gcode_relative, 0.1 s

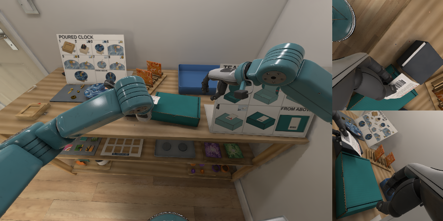R 519 -231 187, 19 4 -98, 90 39 19, 24, tips 15 27 124, 21 66 125, 4 67 125. L 543 7 151, 91 -26 -32, 30 -13 95, 0, tips 15 -39 124, 21 -51 125, 4 -53 125. Base. Camera 179 -12 485, 68 -10 -73, -14 -99 0

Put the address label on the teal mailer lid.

T1 G91 G1 X0.0 Y0.0 Z0.0 A0.0 B0.0 C0.0 S24.5
T2 G91 G1 X4.0 Y-21.4 Z-1.7 A0.7 B-0.1 C-1.0 S0.0
